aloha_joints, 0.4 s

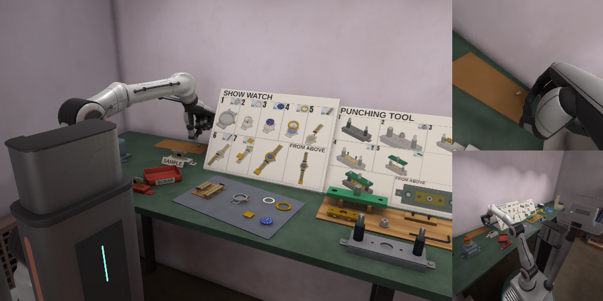R joints 90 24 66 -7 61 -32, 111 -724 64, 0 -2 -100, 21 -98 2, 0, tips 24 56 155, 26 77 157, 10 64 89, -14 60 80, -31 59 73. Torso joints 193. Base. Camera -793 345 539, 54 -77 -35, -82 -57 0
[1.568, 0.424, 1.160, -0.124, 1.063, -0.555, 0.00, 0.024, 0.056, 0.155, 0.026, 0.077, 0.157, 0.010, 0.064, 0.089, -0.014, 0.060, 0.080, -0.031, 0.059, 0.073, 0.193, 0.000, 0.000, 0.000]

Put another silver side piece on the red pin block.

[1.579, 0.138, 1.482, -0.131, 1.024, -0.511, 0.00, 0.025, 0.061, 0.152, 0.027, 0.071, 0.154, 0.010, 0.063, 0.089, -0.014, 0.060, 0.079, -0.030, 0.059, 0.073, 0.193, 0.000, 0.000, 0.000]
